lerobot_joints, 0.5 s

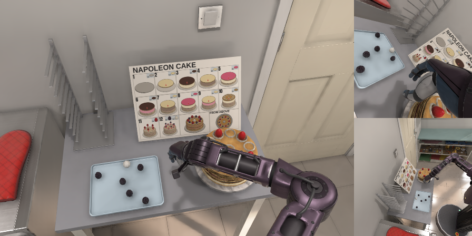R joints 96 44 -102 110 67 -51 42, 517 -72 939, 0 0 -100, 83 56 0, 31, tips 13 17 105, 20 61 106, 5 61 106, -8 34 56, -17 33 50. Torso joints 629. Base. Camera 43 -89 1721, 65 3 -76, 3 -100 -1
{"j1.pos": 95.7, "j2.pos": 44.3, "j3.pos": -102.2, "j4.pos": 110.4, "j5.pos": 66.7, "j6.pos": -50.9, "j7.pos": 42.2, "grip.pos": 39, "thumb_x.pos": 13.0, "thumb_y.pos": 17.4, "thumb_z.pos": 104.5, "index_x.pos": 20.0, "index_y.pos": 60.9, "index_z.pos": 105.5, "middle_x.pos": 5.3, "middle_y.pos": 61.4, "middle_z.pos": 105.5, "ring_x.pos": -8.2, "ring_y.pos": 34.0, "ring_z.pos": 55.6, "little_x.pos": -17.5, "little_y.pos": 32.6, "little_z.pos": 49.9, "t1.pos": 629.3, "forward.pos": 0.0, "left.pos": 0.0, "turn_left.pos": 0.0}

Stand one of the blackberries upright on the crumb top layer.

{"j1.pos": 87.1, "j2.pos": 30.8, "j3.pos": -103.0, "j4.pos": 118.9, "j5.pos": 45.9, "j6.pos": -60.4, "j7.pos": 68.2, "grip.pos": 38, "thumb_x.pos": 13.1, "thumb_y.pos": 17.2, "thumb_z.pos": 104.5, "index_x.pos": 20.0, "index_y.pos": 60.9, "index_z.pos": 105.5, "middle_x.pos": 5.3, "middle_y.pos": 61.6, "middle_z.pos": 105.5, "ring_x.pos": -8.2, "ring_y.pos": 33.8, "ring_z.pos": 54.9, "little_x.pos": -18.0, "little_y.pos": 32.5, "little_z.pos": 49.4, "t1.pos": 629.6, "forward.pos": -0.1, "left.pos": 0.1, "turn_left.pos": 0.0}
